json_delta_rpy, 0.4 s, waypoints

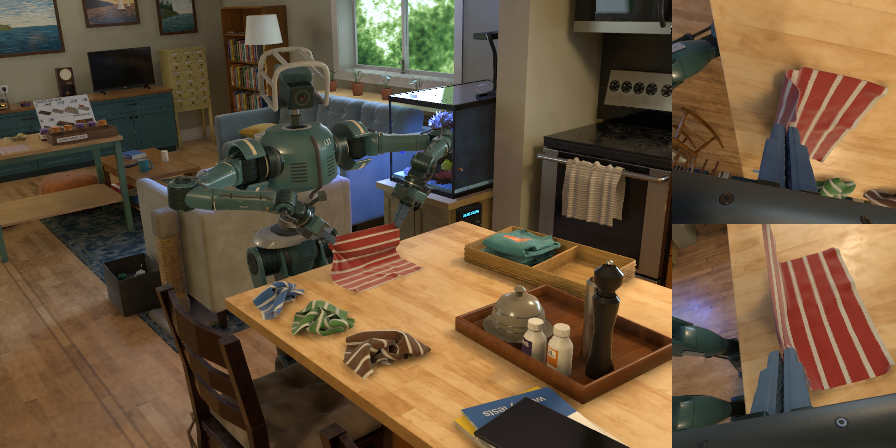R 399 -131 124, 1 70 -72, 100 -3 -2, 3. L 408 124 119, -4 -50 -87, 100 -4 -2, 2. Base. Camera 1977 -1176 843, -78 53 -33, 57 82 -5

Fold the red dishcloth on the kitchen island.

{"right": {"position": {"x": 36.2, "y": -1.3, "z": -10.8}, "rotation": {"roll": -0.1, "pitch": 7.3, "yaw": 0.0}, "grip": 0.05}, "left": {"position": {"x": 37.1, "y": -1.2, "z": -11.1}, "rotation": {"roll": 0.5, "pitch": 6.7, "yaw": 0.0}, "grip": 0.00}, "base": {"forward": 0.2, "left": -0.1, "turn_left": 0.0}}
